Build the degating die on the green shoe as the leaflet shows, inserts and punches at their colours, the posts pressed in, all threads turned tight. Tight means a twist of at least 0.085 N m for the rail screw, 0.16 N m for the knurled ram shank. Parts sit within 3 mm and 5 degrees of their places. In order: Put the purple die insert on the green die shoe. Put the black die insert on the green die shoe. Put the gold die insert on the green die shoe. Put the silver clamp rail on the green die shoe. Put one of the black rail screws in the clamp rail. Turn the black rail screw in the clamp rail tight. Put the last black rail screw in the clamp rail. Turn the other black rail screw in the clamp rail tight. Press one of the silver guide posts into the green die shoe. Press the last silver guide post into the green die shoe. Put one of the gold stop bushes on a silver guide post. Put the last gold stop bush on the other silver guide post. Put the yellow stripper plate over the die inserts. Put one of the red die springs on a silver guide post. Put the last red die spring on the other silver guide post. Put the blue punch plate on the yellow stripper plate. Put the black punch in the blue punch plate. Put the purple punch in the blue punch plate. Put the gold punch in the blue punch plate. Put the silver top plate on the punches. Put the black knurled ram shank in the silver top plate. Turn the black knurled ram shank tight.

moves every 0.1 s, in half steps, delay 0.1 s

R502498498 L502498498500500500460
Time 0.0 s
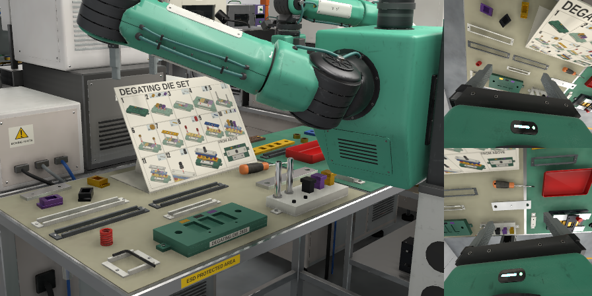C516 R546566651500600500564500577110e627524694 L447554592500600500563500577110e451512499

R492502508 L498504496500494500460
R477506523 L492512494500482500460
R455514545 L480526493500466500473
R434520568 L469540492500452500500
R421526583e452514501 L461548490500442500500
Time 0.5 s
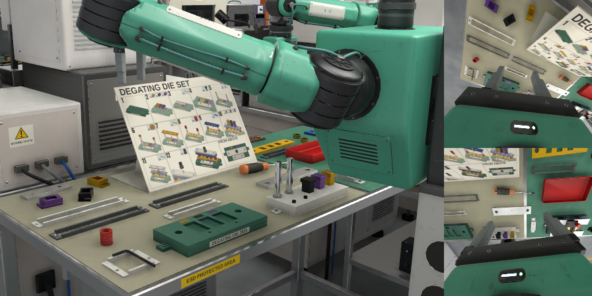C516 R539568658500600500564500577110e624525694 L444559591500600500548500588062e451513498

R415528589e444508497 L459550488500434500500
R415526589e438510496 L459550488500432500500
R419526585e436512494 L459552486500432502500
R434520568 L459552486500432502500
R455514547 L461552488500432500500e496514502
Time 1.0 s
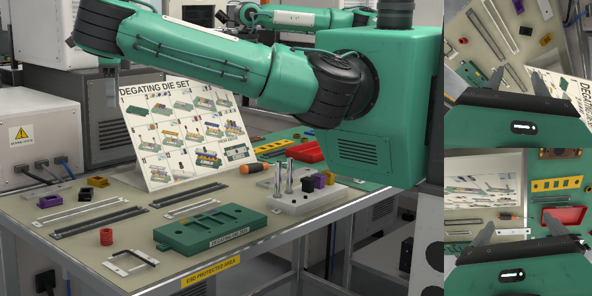C516 R517576682500600500564500577110e610528693 L432573588500600500488500599062e449518496

R475506525 L461550488500434500500
R493500510 L461550488500434502500
L461552488500432502500
L459552488500432502500
L459552488502432502500
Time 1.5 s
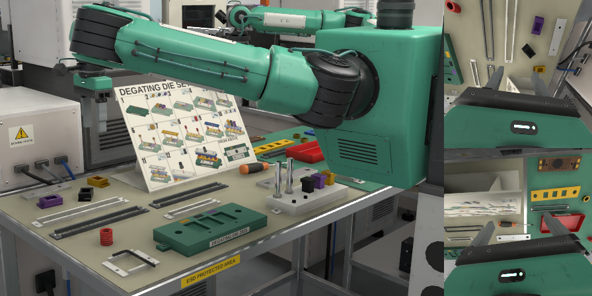C516 R512577688500600500564500577110e605529693 L421588586500600500431500572062e448523497

L459552488502432502500
L459552488500432500500e495520520
L459552490500434500500
L459550490500434502500
L461552486500432502500
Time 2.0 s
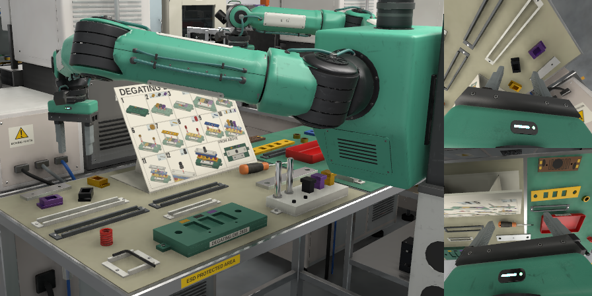C516 R512577688500600500564500577110e605529693 L409603583501600500401501517062e447529499

L461552488500432502500
L459552488500432500500
L461550490500436500500
L465546490500440502500e500524528
L471536492500452502500
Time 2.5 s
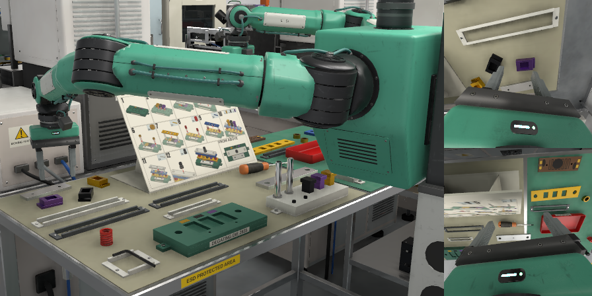C516 R512577688500600500564500577110e605529693 L398617581501600500410501456062e446537504

L482522493500466502500
L492510496500482502500
L498502498
hold
hold
hold
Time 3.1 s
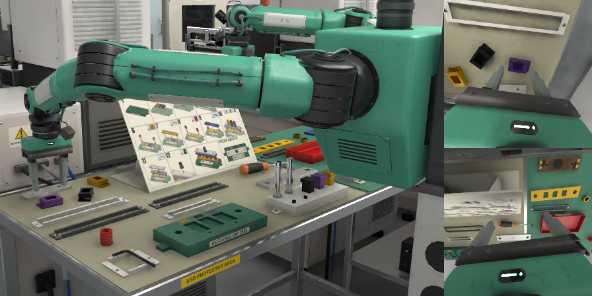C516 R512577688500600500564500577110e605529693 L394622580500600500422500437062e446539507

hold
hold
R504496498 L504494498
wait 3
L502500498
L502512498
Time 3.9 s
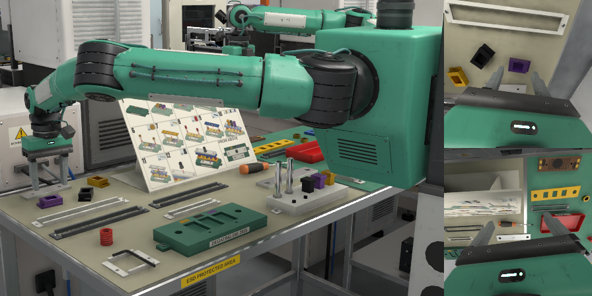C516 R512577687500600500564500577110e605529693 L394622580500600500422500437062e446539506

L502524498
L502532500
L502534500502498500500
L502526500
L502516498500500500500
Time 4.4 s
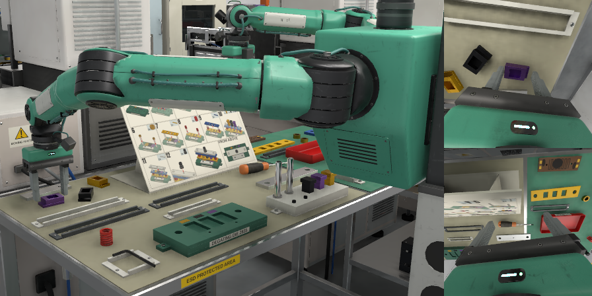C516 R512577688500600500564500577110e605529693 L394629580500600501423501437062e446543507

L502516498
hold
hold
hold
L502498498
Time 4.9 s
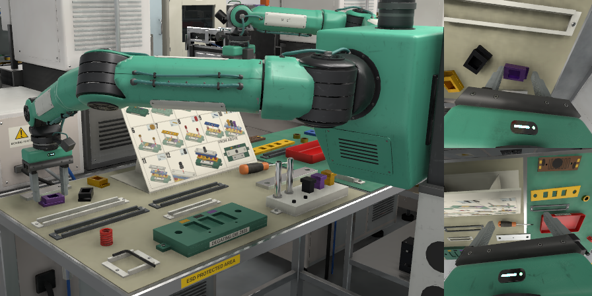C516 R513577687500600500564500577110e605529693 L394629580501600502422502437062e446544508

L502482502
L502474508496498504500
L507474512
L506484508498498502500
hold
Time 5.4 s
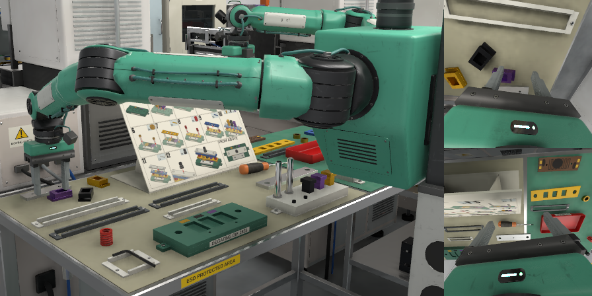C516 R512577688500600500564500577110e605529693 L394625582500600500423499436062e446541509

L500498500
hold
R502498498 L502494500
R502494496 L504478500
R500490496 L504464506
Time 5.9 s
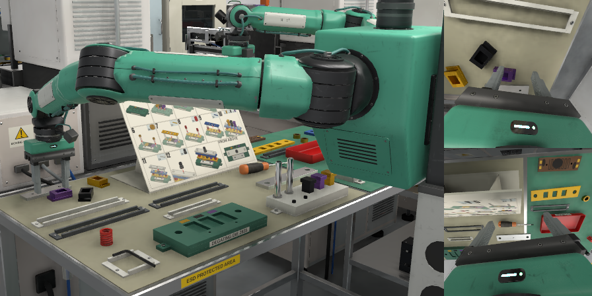C516 R512577687500600500564500577110e605529693 L394624582499600499423499436062e446541509

R500492496500500498500 L508464532502498500500
L511476557502496498500
L511500551500496498500
L508518530500498500500
L504516508
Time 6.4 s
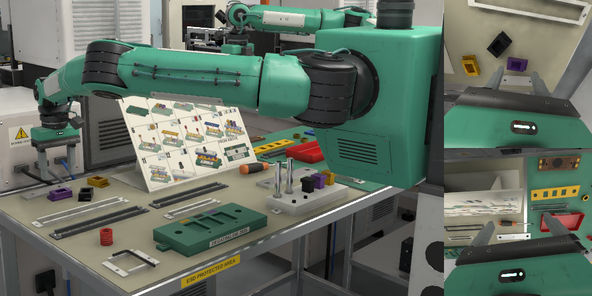C516 R512576687501600500564499577110e604529692 L396620592501600500425500434062e447540517

hold
hold
hold
hold
L502498500
L502506500
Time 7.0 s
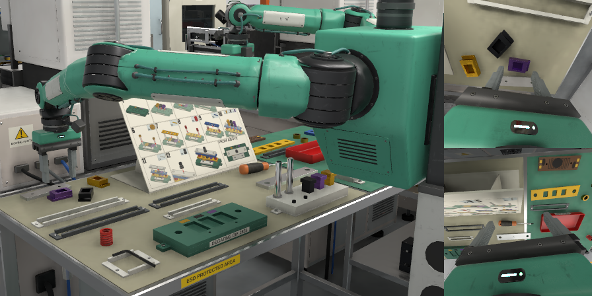C516 R512576687501600500564499577110e604529692 L396621593500600500425500434062e447541518

L502518500
L502530500
L504538498
L504534498
L502522498
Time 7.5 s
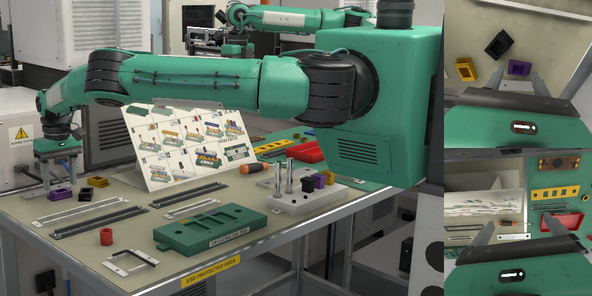C516 R512576687501600500564499577110e604529692 L396628593500600500425500434062e447545519

L502510500
R504498500
L502498498
hold
hold
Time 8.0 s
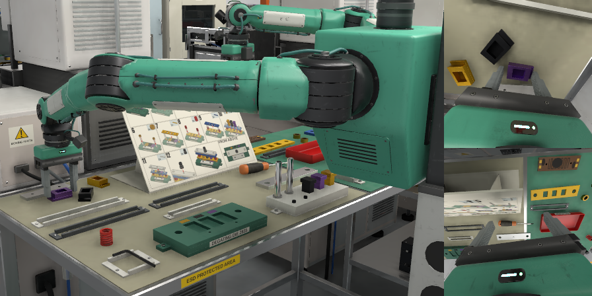C516 R512576687501600500564499577110e604529693 L396631593500600500425500434062e448547520

L502498500502498502460
L502498500502498502460
L502496498500500500460
L502496498500500498490
L502486498500500500490
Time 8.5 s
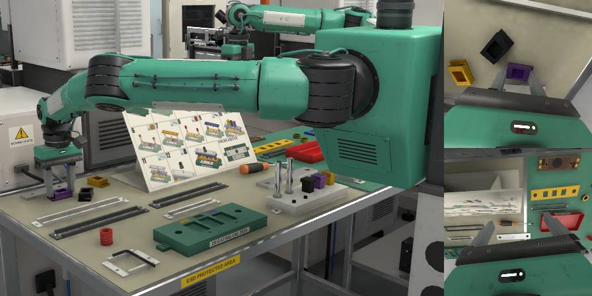C516 R512576687501600500564499577110e604529693 L396631593500600501425500434048e447546519

R502498498e494500498 L502470498500500500490e502482506
Re492500498 L506450494500498500500
L513434485500494500500
L522432471500486500500
L535442454500478500500
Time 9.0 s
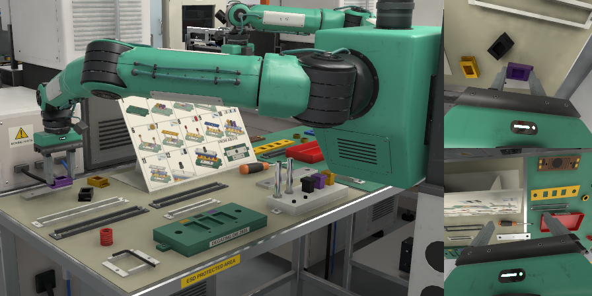C516 R512576687501600500564499577110e604528692 L398620591500600501428500431048e447540516

L544458439500472500500
L552474429500466500500
L560486422500462500500
L563494418500460498500
L563498416500458498500
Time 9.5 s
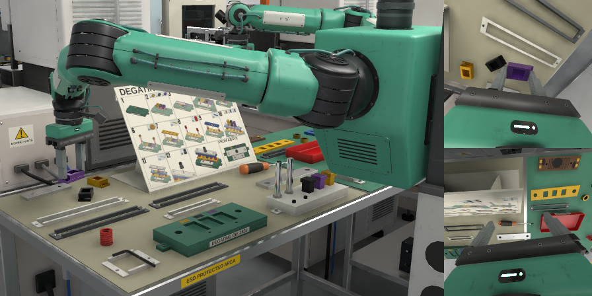C516 R512576687501600500564499577110e604528692 L411612573499600501451500413048e447529493

L563500416500458498500
L563500416500458498500e519514411
L563500416500458500500e524520406
L561498418500460500500e529516412
L558498424498462498500e530514424
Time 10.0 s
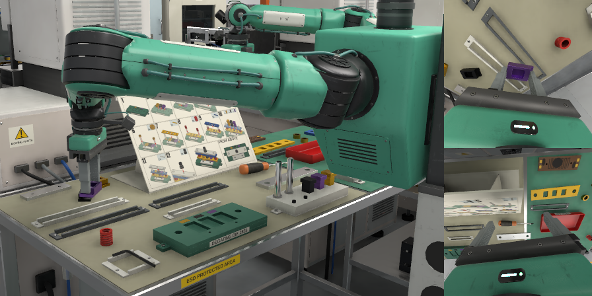C516 R512576687501600500564499577110e604528692 L427613550499600501488501401048e452530466

L546498439498470498500e525510444
L534500458500480500500e520512459
L521500477500488500500e511516475
L507498490
hold
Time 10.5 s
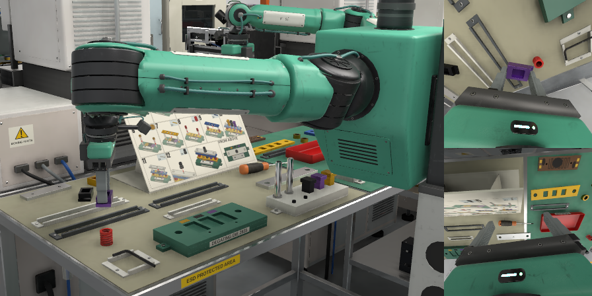C516 R512576687501600500564499577110e604529692 L436613538500600501509501400048e459534450

L502496500
hold
hold
hold
B500493500
B501482501
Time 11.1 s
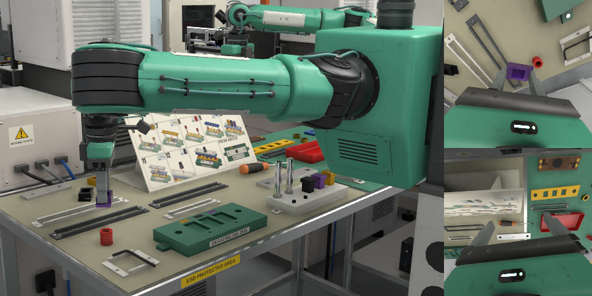C516 R512576687501600500564499577110e604528692 L436613538500600501509501400048e459535450

B501469503
R508502508498500502500 B501458503
B502449504
B503442504
B503438505
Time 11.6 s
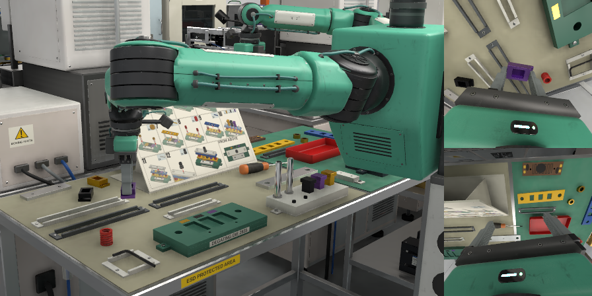C516 R523576703500600500563500578110e614529707 L449613553500600501510501401048e470535463

B502436505
B502438504
B502442504
B502449504
R500498498 B501457503
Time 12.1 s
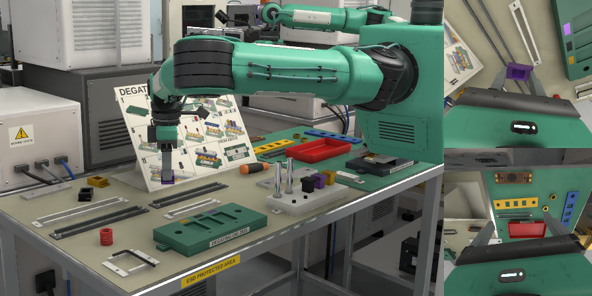C516 R540576729500600500561500579110e630529734 L468613578500600501512501401048e492535488

B501468502
B501480501
hold
hold
hold
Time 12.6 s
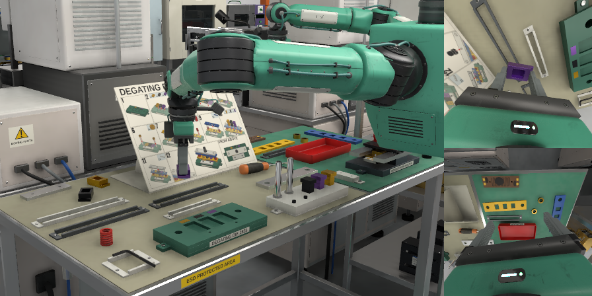C516 R546576738500600500561500579110e638529747 L475613587500600501512501401048e501535499

hold
hold
hold
hold
hold
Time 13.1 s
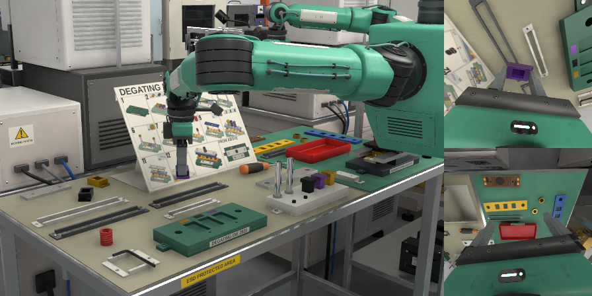C516 R546576738500600500561500579110e638529746 L475613587500600501512501401048e501535499

L502494498
L506480494500498500500
L513466487500494500500
L528464466500482500500
L543470441500472500500
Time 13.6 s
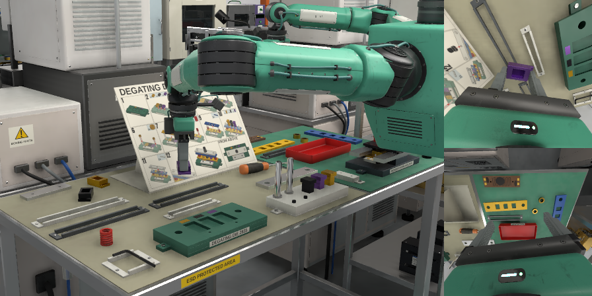C516 R546576738500600500561500579110e638529746 L477609584500600501516501401048e502535497

L552480427500466500500
L555490419500462500500
L559496416498460498500
L561500416498460498500
L559506418500462498500
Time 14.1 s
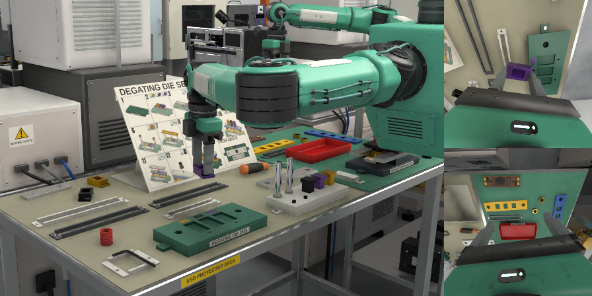C516 R546576738500600500561500579110e638529746 L490605563500600501548501412048e518544477

L554516423500464498500e587560445
L541536443498474500500
L526552466498484500500
L513548483
L504532496
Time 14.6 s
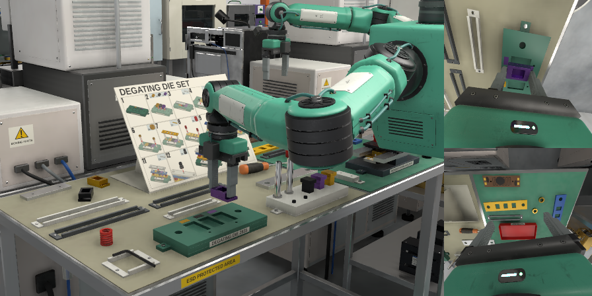C516 R546576738500600500561500579110e638529746 L501615548500600500568500427048e538557463

L502516500e492484502
L502508500
hold
L502498502
hold
hold
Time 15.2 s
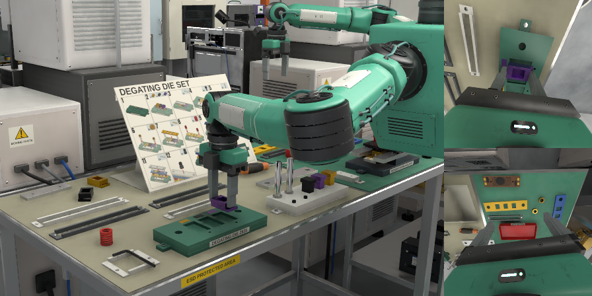C516 R546576738500600500561500579110e638529746 L501619548500600500568500427048e538555463

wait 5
L504498502
L504504500500498500500
L504506500
L502506498
L502506498500498502500
L504508500
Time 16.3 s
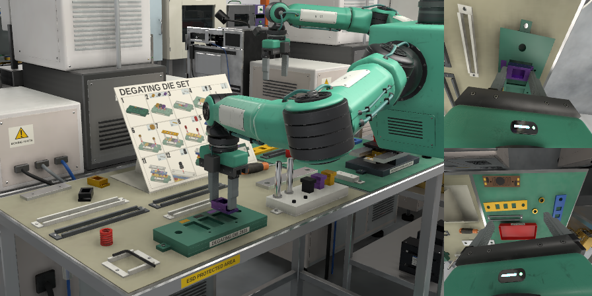C516 R546576738500600500561500579110e638529746 L501620548500600500569500427048e538555463

L504508500
L502508500
L502508500
L502506500
L502506500
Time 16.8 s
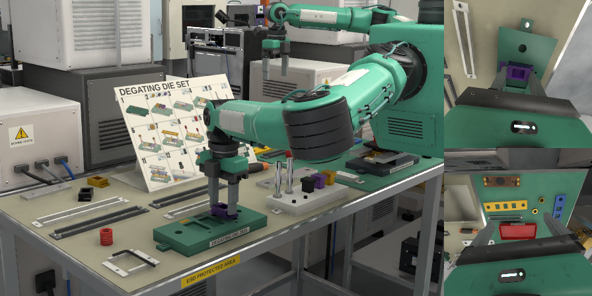C516 R546576738500600500561500579110e638529746 L501624548500600500570500428048e538554463

L502506500
L502504500
hold
hold
L504502500
L504508500
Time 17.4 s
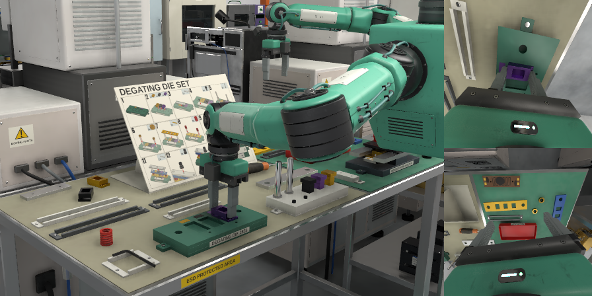C516 R546576738500600500561500579110e638529746 L501625548500600500570501428048e537554463

L502512500
L502516500
L502518500
L502520500
L502522500
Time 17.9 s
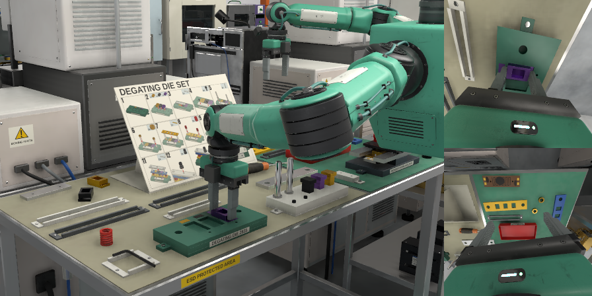C516 R546576738500600500561500579110e638529746 L501626548499600500569500428048e537553464

L504526500
L504526500502500498500
hold
hold
L502510498
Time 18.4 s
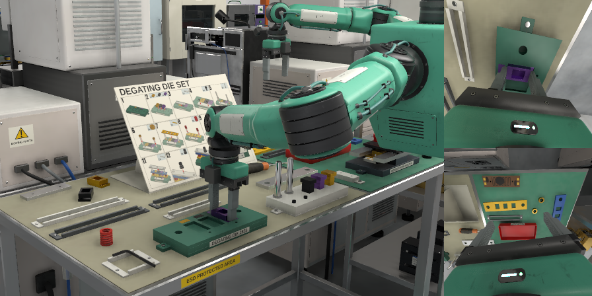C516 R546576738500600500561500579110e637529746 L501627548499600500569501428048e536553464

L502500498502500498510e498490500
L502498498502500498508
hold
hold
L504494500
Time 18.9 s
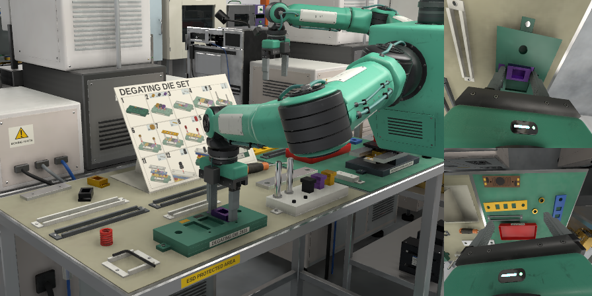C516 R546576738500600500561500579110e638529746 L501627548500600501569500428056e537552464

L500476500
L494458504500502500506
L471450516500506500500
L446452527500512500500
L424464539500518500500
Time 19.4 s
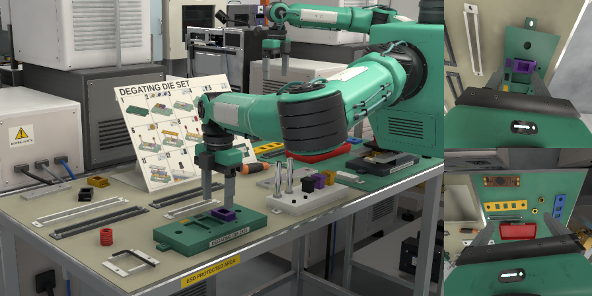C516 R546576738500600500561500579110e638529746 L496618550500600501567501426062e535552464

L411478545500520500500
L401490552500522500500
L395496552500524500500
L395498554500524502500e423466581
L393498554500524502500
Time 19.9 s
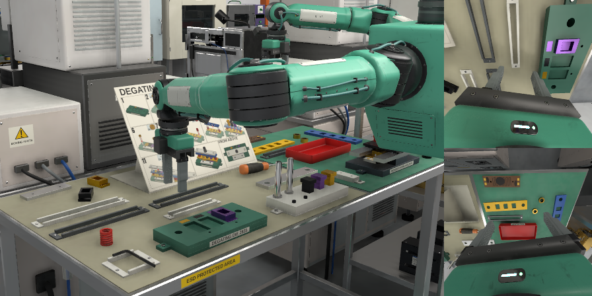C516 R546576738500600500561500579110e638529746 L470615563501600501550500414062e515545480

L391496555500524502500
L393498552500524502500
L393498552502524502500
L393500554502524502500
L395502552500524502500e450494611
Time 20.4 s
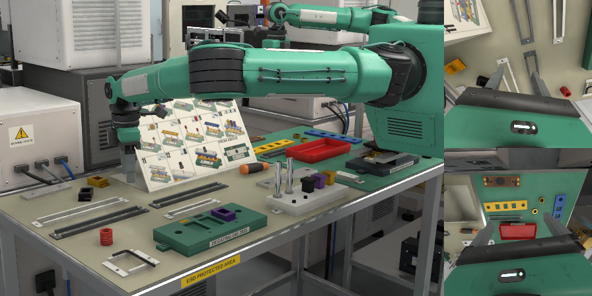C516 R546576738500600500561500579110e638529746 L440614579501600501529501404062e498539504

L397504552500522502500
L405512548500520502500
L418524541500520502500
L445530525500514502500
L473530512500506502500
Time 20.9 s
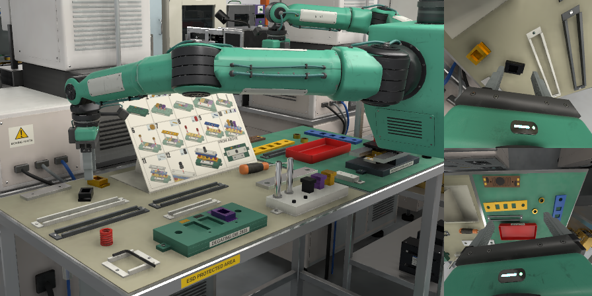C516 R546576738500600500561500579110e638529746 L415619592502600501510501400062e487542533

L490518501
hold
hold
L504500500
hold
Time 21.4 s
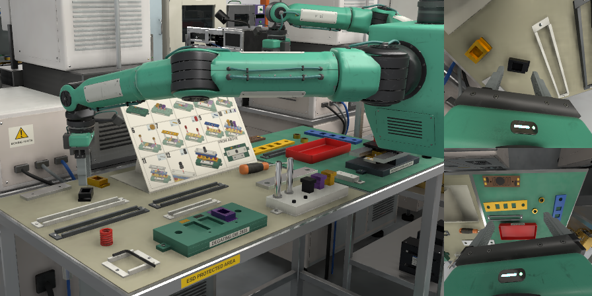C516 R546576738500600500561500579110e638528746 L412622593501600501509501400062e486545539

hold
L502510500498502500500
L502524500498502502500
L504532502498502502500
L502532502
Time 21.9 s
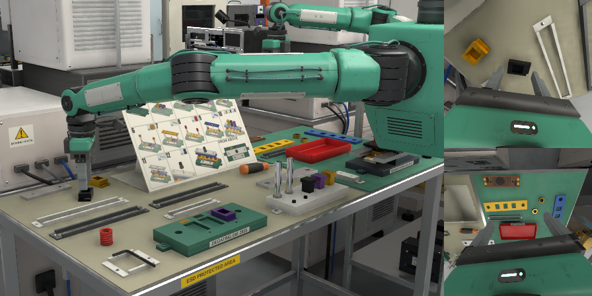C516 R546576738500600500561500579110e638529746 L412626593500600500508500400062e486547540

L502526502
L504514500
L504504500
hold
hold
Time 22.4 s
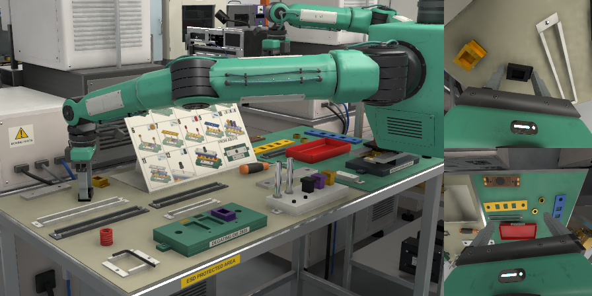C516 R546576738500600500561500579110e638529746 L412631594500600500507500400062e486550542

L502498500500500500460
L502498498500500500460
L504496498500500500460
L504496500
hold
hold
